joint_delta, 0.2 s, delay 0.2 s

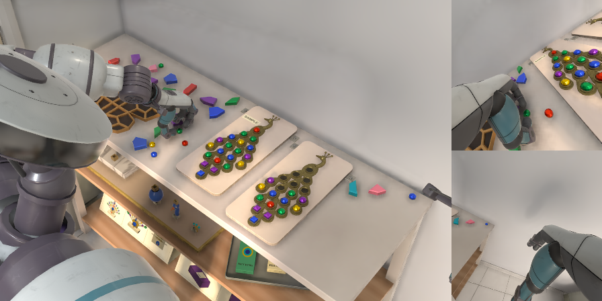R joints -22 112 44 113 73 -52 51, 719 -381 263, 0 0 -100, 100 0 0, 119, tips 21 -14 152, 30 130 154, 6 130 155. L joints 73 80 -69 110 44 -46 56, 655 489 6, -1 -1 -100, -99 -14 1, 15, tips 24 -33 134, 26 -83 136, 8 -54 93. Torso joints 447. Base. Camera 2 -543 1083, 45 56 -69, 77 -63 -1

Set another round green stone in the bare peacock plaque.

L494491502501469475544501t500500500i500501500m500500500 B500500500
